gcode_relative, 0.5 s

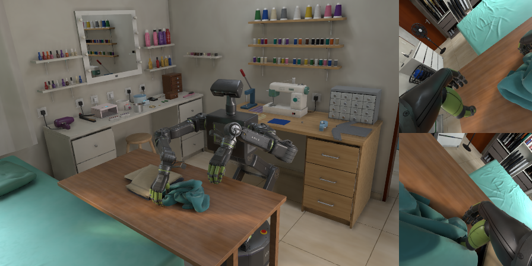R 628 -7 797, -8 -1 -100, 98 20 -8, 41, tips 15 16 125, 21 74 126, 4 70 125, -12 70 122, -28 72 109. L 548 272 976, 0 0 -100, -100 0 0, 60, tips 15 -10 125, 21 -84 126, 4 -84 125, -12 -86 122, -27 -87 109. Base. Camera 1560 1026 1644, -72 -60 -34, -63 78 -5

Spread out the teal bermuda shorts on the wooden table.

T1 G91 G1 X0.0 Y0.0 Z0.0 A0.0 B0.0 C0.0 S22.5
T1 M100 (thumb) -0.1 6.4 0.3
T1 M100 (index) 0.0 -8.0 0.2
T1 M100 (middle) 0.0 -7.5 0.1
T1 M100 (ring) 0.0 -9.6 0.0
T1 M100 (little) -0.2 -7.8 0.0
T2 G91 G1 X0.0 Y0.0 Z0.0 A0.0 B0.0 C0.0 S60.2
